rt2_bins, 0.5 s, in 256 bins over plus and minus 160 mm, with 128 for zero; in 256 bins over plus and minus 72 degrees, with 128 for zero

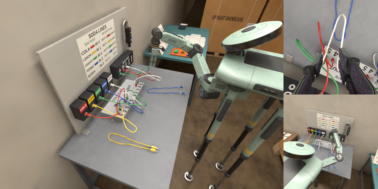R 712 -36 274, 12 2 -99, -63 78 -6, 32. Base. Camera 170 938 915, 41 -62 -66, -84 -55 -1

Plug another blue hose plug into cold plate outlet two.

0 68 112 116 123 136 199 186 128 128 128
